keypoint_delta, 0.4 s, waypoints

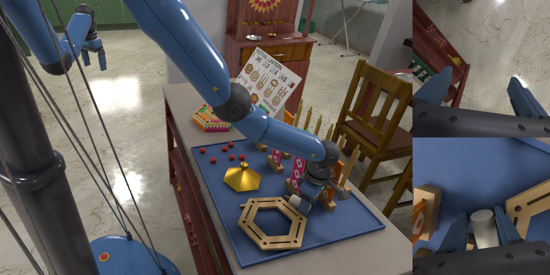R 348 704 620, 0 100 0, -69 0 -72, 46. L -501 490 1259, 0 100 0, -87 0 49, 94. Base. Camera 1535, 2 57 82, 100 -3 0

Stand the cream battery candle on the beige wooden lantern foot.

R500499499486501487514501515 L500500500 B500500500
